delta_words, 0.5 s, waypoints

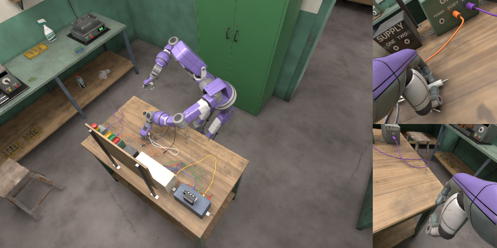R -452 1483 1458, 1 97 -24, -100 0 -4, 11, tips 17 28 106, 17 65 108, 7 44 74, -10 40 66. L -477 1607 1053, -10 99 7, 57 0 82, 0, tips 18 -36 105, 19 -56 107, 6 -44 70, -10 -40 62. Base. Camera 2427, -6 81 58, 100 8 0

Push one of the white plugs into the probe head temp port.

R right 0 tipaway 0 close 1t500500500i500500500m500500500r500500500 L right 6 up 56 near 4t503482489i504517489m500500495r500499496 B500500500
